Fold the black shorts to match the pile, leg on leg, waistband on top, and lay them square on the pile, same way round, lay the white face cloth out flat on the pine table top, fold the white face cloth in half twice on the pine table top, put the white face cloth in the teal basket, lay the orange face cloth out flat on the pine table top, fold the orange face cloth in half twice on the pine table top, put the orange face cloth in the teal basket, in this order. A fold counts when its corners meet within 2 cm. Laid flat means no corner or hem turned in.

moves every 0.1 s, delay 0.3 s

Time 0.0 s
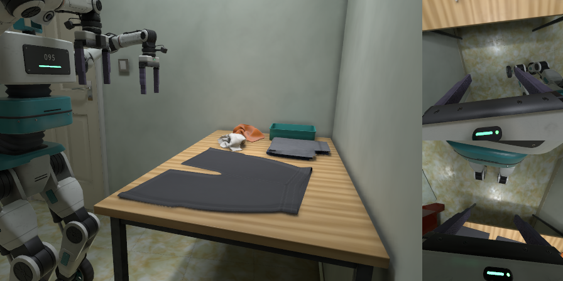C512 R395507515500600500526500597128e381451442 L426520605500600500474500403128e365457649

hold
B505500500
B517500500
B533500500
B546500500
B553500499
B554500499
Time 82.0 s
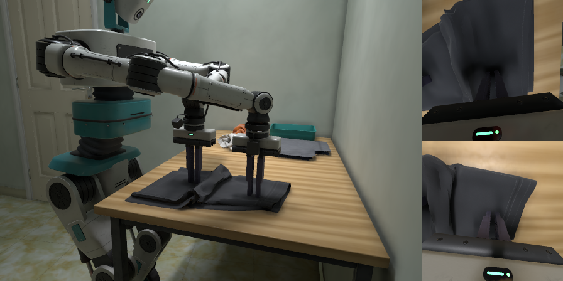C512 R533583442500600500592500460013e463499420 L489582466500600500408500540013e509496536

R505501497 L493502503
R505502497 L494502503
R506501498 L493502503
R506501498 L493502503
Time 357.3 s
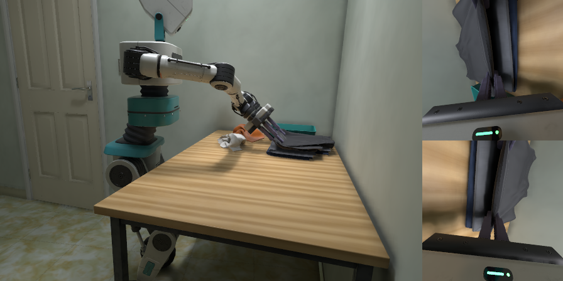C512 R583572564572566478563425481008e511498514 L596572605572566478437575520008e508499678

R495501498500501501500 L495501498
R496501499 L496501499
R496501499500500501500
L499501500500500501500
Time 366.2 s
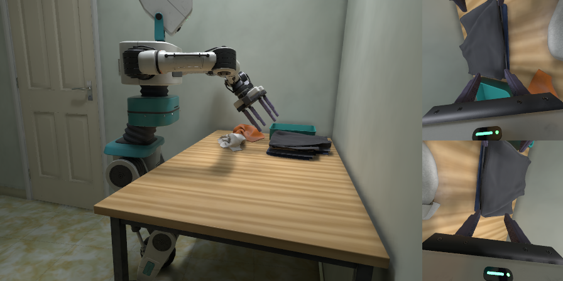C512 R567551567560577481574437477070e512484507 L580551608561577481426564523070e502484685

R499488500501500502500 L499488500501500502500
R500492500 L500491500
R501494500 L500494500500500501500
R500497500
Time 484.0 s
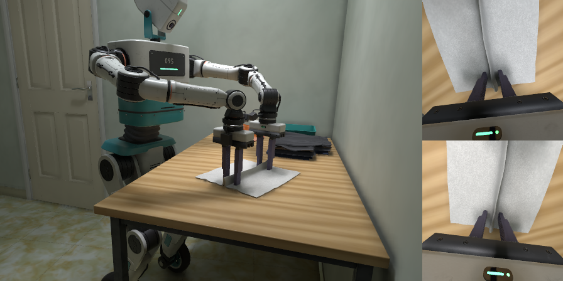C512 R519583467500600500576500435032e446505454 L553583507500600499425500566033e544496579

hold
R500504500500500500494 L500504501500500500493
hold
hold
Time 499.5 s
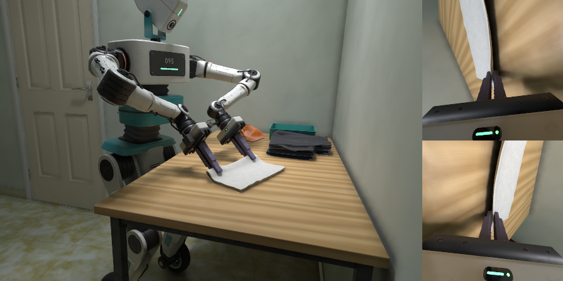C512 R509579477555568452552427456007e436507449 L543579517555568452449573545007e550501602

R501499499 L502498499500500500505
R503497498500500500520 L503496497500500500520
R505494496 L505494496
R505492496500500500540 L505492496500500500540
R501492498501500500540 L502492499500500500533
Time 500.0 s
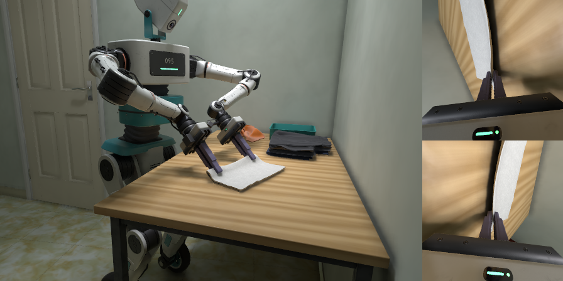C512 R509579477555568452552427455007e436506449 L544578517555568452448573545007e550501602

R497493502502500501520 L497494502
R493496506501500502500 L492496507501500501500
R489499510501500502500 L488498510
R487500512 L487499511
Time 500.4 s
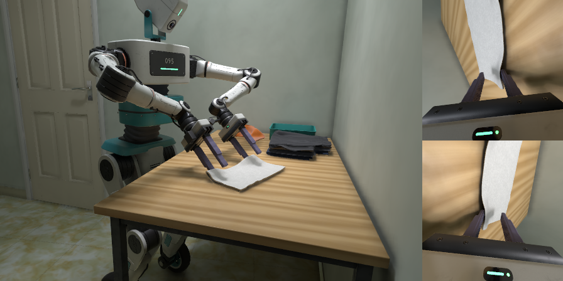C512 R510575476555569453552428455050e436504448 L545575516555568452448573545050e550499602

R487500511502500502500 L487500510501500501500
R489500509503500504500 L490500509502499503503
R492498506504500505507 L492498507504499505507
R496495503505500506500 L496495504506500506500
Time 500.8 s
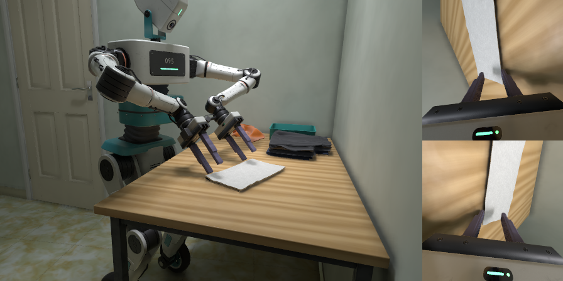C512 R505575480553571454554430453050e436504448 L540574520554570453448572546050e550499604

R499491501507500508511 L499492501507500508504e502481500
R501488499507500509500 L501489499508500509500
R501486499507500508503 L502486499507500509503
R501486499506500507500 L501485499506500508500
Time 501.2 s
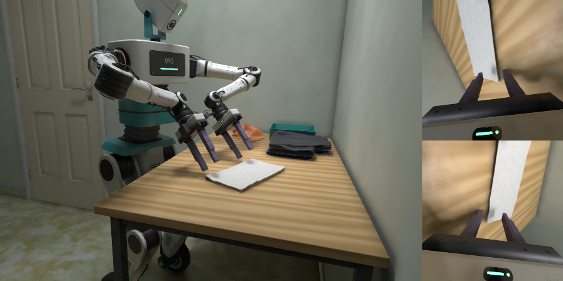C512 R502573483547578459559438449061e435503447 L537573523549577458442564550061e551497604

R502485499505500506503 L501485498506500507503
R502485498505500506500 L502485498506500507500
R502485498505500506500 L503485498505500506500
R502486498504500505500 L502487498504500505500
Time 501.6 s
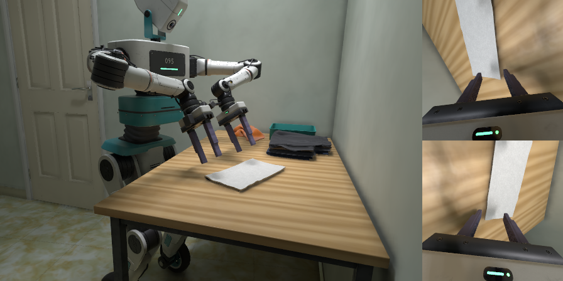C512 R503567482537587468566450443067e433496445 L538567522539586467435551556067e552488605

R503488498503500504503 L502489498504500504503
R502492499502501503500e502490500 L502491498503500503500
R501495500e502492500 L501494499502500502500
R501497500501500500500e498498499 Le500497500
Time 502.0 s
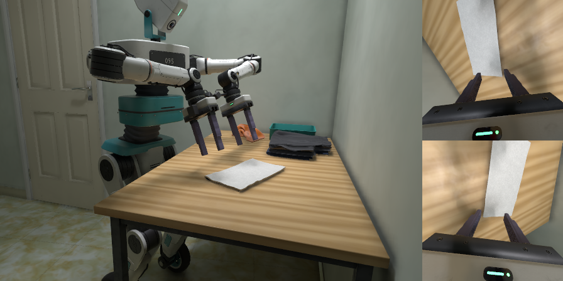C512 R504561481530592474569460440070e432491444 L539561522531591473431541560070e551483605

hold
R500500499500500500500
hold
hold
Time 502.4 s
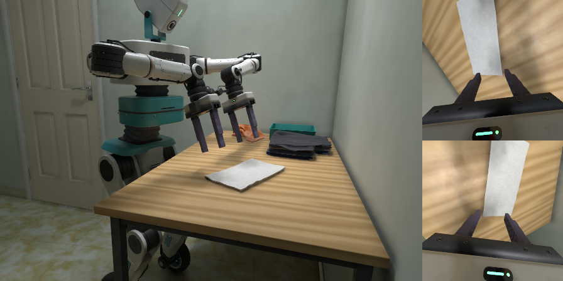C512 R504558481529593476570462439070e433489444 L539558521528593476430537561070e551481604

hold
R497499498 L500500498500498501500
R495499495500499500497 L501500496500496502503
R491498490 L501501493499493503500
R488497487499499499500 L500502491499490504505
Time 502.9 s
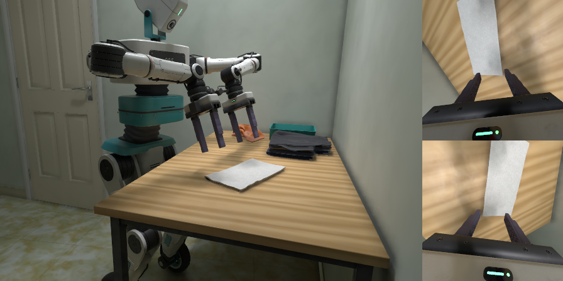C512 R504559481528593475570462439070e433489444 L539559521528593476430537561070e551481604

R485496485499499499500 L500502489500487505500
R483496484499499499493 L501502487500485506508
R483496483499499499500 L500503486500485507500
R484496483499498500497 L500503487499485506503
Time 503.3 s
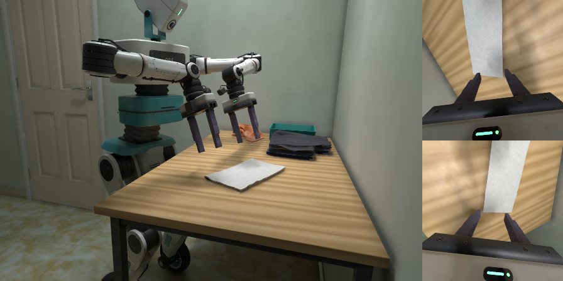C512 R501558477529592475570462440067e427488442 L539559518527594478422534553070e551482601

R485496484499498500500 L500503488499485506500
R485496485500498499497 L500503488499485506500e496501485
R486497485500499499500 L499504488500485506500
R487497486499499499497 L499503488500485506504
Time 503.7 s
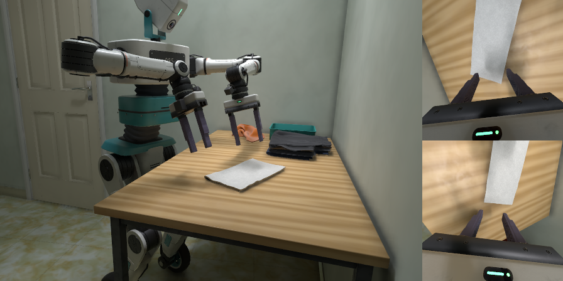C512 R493556470531592475571460442057e415488439 L539560513522596484410526534081e550484594

R488497487 L499503488499485506500
R489497488499499500500 L498504488499485505500
R490497488500499500500 L497503488500485504500
R490497488 L496503489500484504500
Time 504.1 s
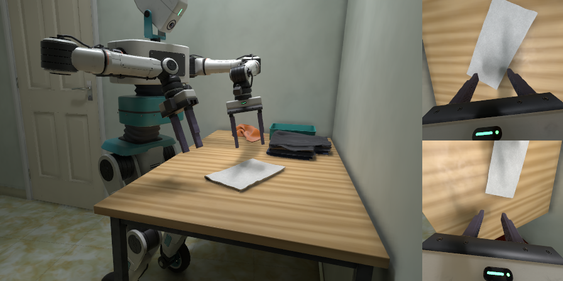C512 R487555464533591475572458444051e403487438 L539562507516598488402517511085e548485587

R490498490 L497504489500484503500
R492498491 L498504489501484503500
R492498491 L497503488501484503500
R492498491 L496503488500484503500
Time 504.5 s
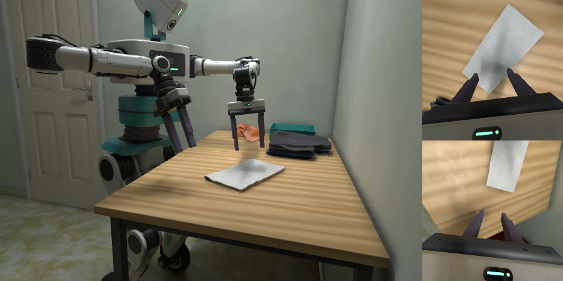C512 R482553458534591475572458446051e394487439 L538563502512599491401510488085e545488581

R493498491 L496504489500485503500
R493497491 L497505490501485503500
R493497491 L497506490501484503500e492501488
R492497491e488497504 L497506490500484503500
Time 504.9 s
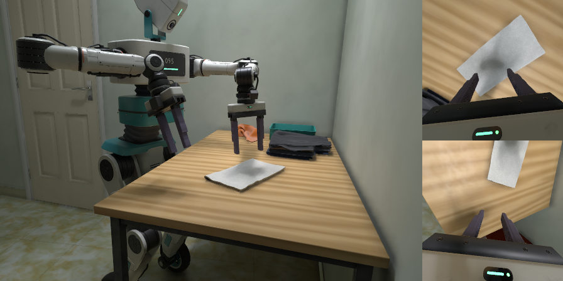C512 R478552455534591475573458446051e388487440 L536565497509599495407506464085e542490575

R492497491e487497503 L498507491500484503500
R493497491e487499503 L497510492501485504500
R493497491e488500503 L497515494501487503500
R494496492e490499503 L497518495501489502500
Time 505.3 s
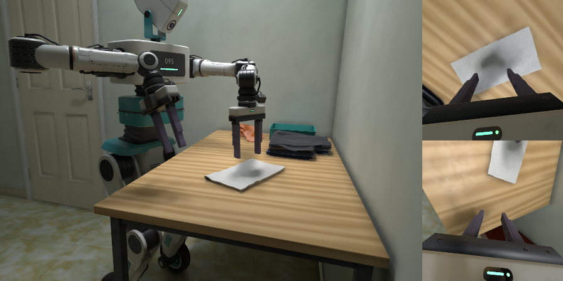C512 R475551451534591475572458445051e382486441 L535567493505600498418503443085e538491569

R496496494 L498517497500492501500
R498498496 L499513498500496500500
R499499498 L500507499500498500500
hold
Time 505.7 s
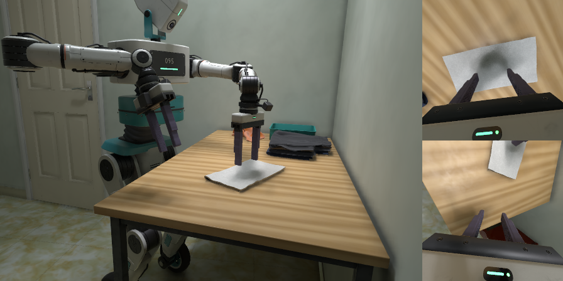C512 R472550447534591475572458446051e377486442 L534573490500600500431500427085e535495564

hold
hold
L500502500
L500505500
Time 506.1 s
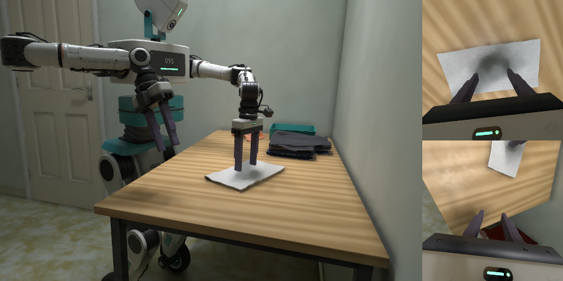C512 R471549446534591475572458445051e376486443 L533577490500600500435500424085e534497564

L500507500
L500507500
L500507500
L500506500
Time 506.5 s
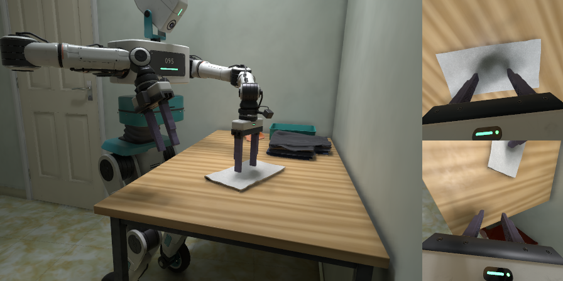C512 R471549446534591475572458445051e376486443 L533578490500600500435500424085e534498564

hold
hold
hold
L500501500
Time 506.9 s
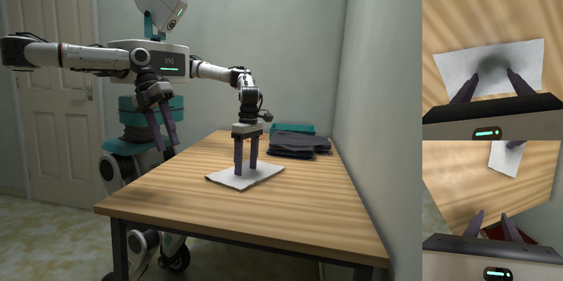C512 R471549446534591475572458445051e376486443 L533581490500600500435500424085e533499563

hold
L500502500
hold
L500502500
hold
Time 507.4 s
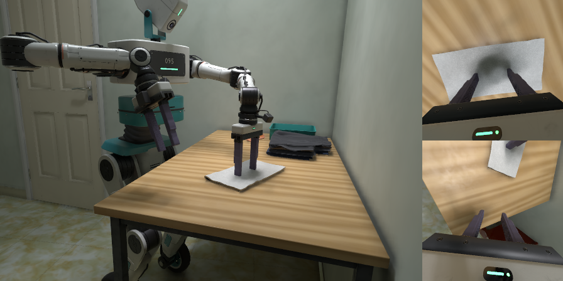C512 R471549446534591475572458445051e376486443 L533581490500600500435500424085e533500563

L500502500
hold
L500502500500500500492
hold
L500502500
hold
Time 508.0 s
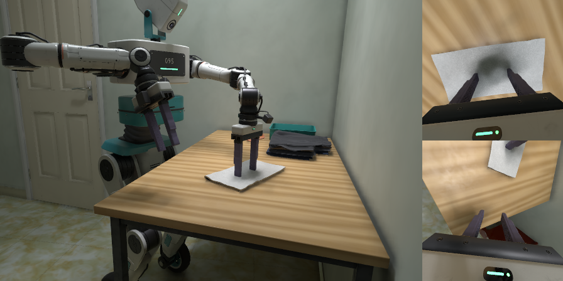C512 R471549446534591475572458445051e376486443 L533582490500600500435500424085e533500563

L500503500
hold
L500502500500500500493
hold
hold
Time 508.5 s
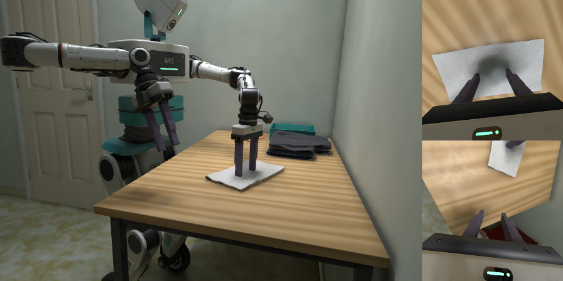C512 R471549446534591475572458445051e376486443 L533582489500600500435500424077e533500563

L500503500
L500503500500500500492
hold
hold
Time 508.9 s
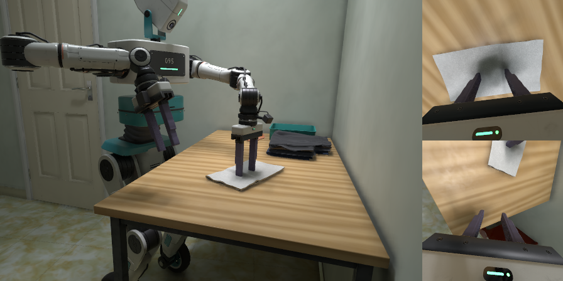C512 R471549446534591475572458445051e376486443 L533582489500600500435500424070e533500563

hold
L500502500500500500493
hold
hold
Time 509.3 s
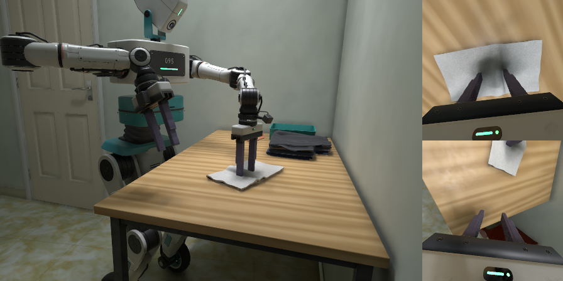C512 R471549446534591475572458445051e376486443 L533582489500600500435500424063e533500563

L500503500
L500503500500500500493
hold
hold
hold
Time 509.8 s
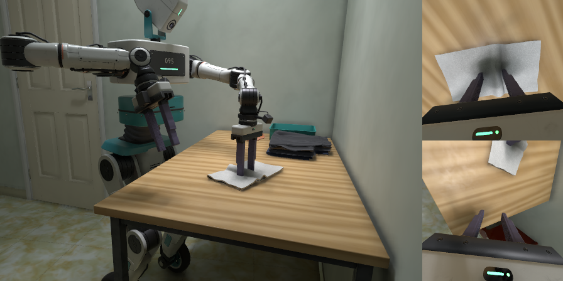C512 R471549446534591475572458445051e376486443 L533582489500600500435500424049e533500563

L500503501500500500492
hold
hold
hold
L500503501501500500493
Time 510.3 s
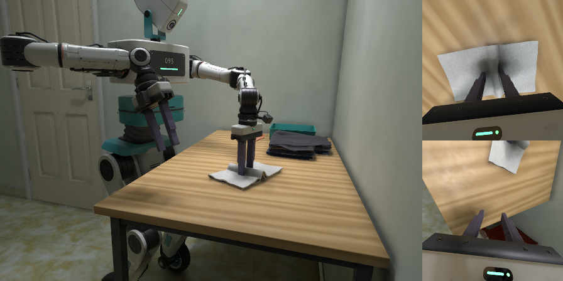C512 R471549446534591475572458445051e376486443 L533582489500600500435500424042e533500563

hold
hold
hold
L500502500500500500492
hold
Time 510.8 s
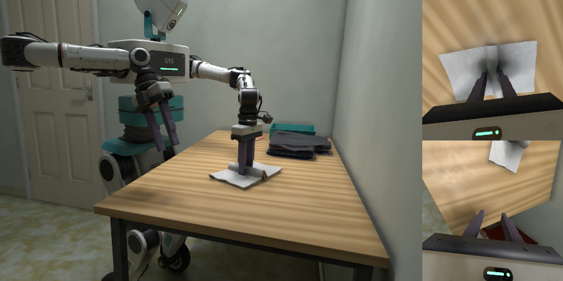C512 R471549446534591475572458445051e376486443 L533582489500600500435500424035e533500563

L500503500
hold
L500503500500500501493
hold
L500503501500500500500
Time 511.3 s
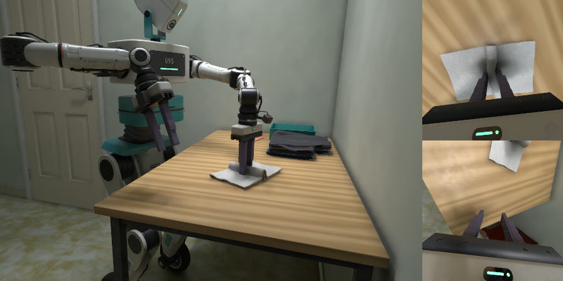C512 R471549446534591475572458445051e376486443 L533582489500600500435500424028e533500563

hold
L500503500500500500491
hold
L500503501
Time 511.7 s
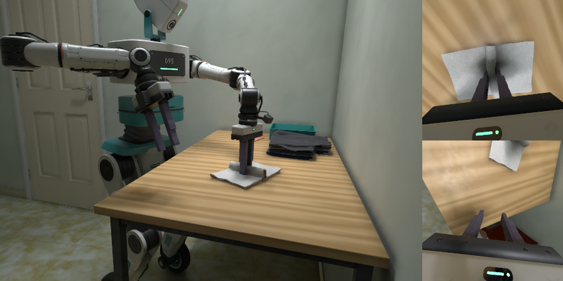C512 R471549446534591475572458445051e376486443 L533582489500600500435500424022e533500563

hold
L500503501501500500492
hold
hold
L500503501500500500500
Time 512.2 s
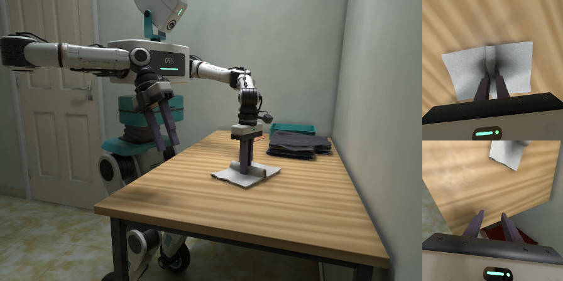C512 R471549446534591475572458445051e376486443 L533582489500600499435500424016e533500563

L500503501500500500494
hold
hold
hold
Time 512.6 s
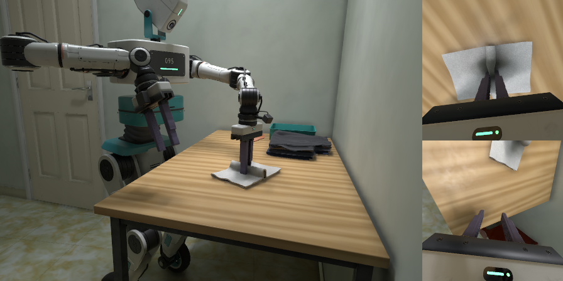C512 R471549446534591475572458445051e376486443 L533582489500600500435500424013e533500563

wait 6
L500501501
L500498501
L500494501
L500489501
L501484500
L501480501
